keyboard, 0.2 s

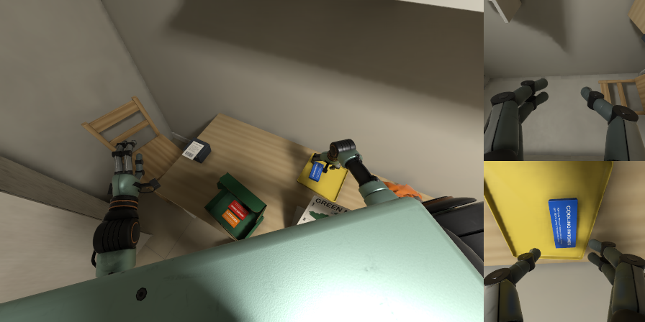R 434 754 445, 14 96 26, -88 0 48, 73, tips 0 -46 145, 12 44 146, -12 45 146. L -327 407 284, -17 -4 99, -11 99 2, 50, tips 0 34 146, 12 -33 146, -12 -33 146. Base. Camera 858, 0 85 52, 100 0 0

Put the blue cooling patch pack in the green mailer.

R> f25 w1
